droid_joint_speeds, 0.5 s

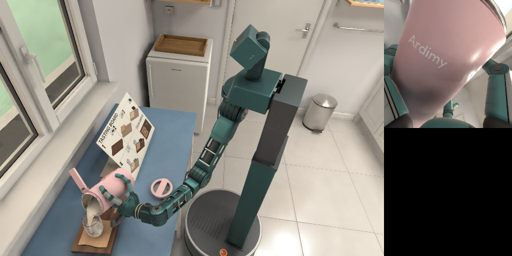R joints -78 33 67 -72 -73 93, 417 478 210, 91 -7 41, -41 -31 86, 120, tips 0 -96 143, 49 29 154, -45 26 154. Torso joints 556. Base. Camera -127 847 1074, 32 -67 -67, -88 -47 4

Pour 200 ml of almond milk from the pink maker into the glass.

[0.00, 0.01, 0.02, 0.01, -0.04, -0.14, 0.29, 0.000, 0.000, 0.000, 0.000, 0.002, 0.000, -0.003, -0.002, -0.002, 0.000, 0.000, 0.000, 0.000]
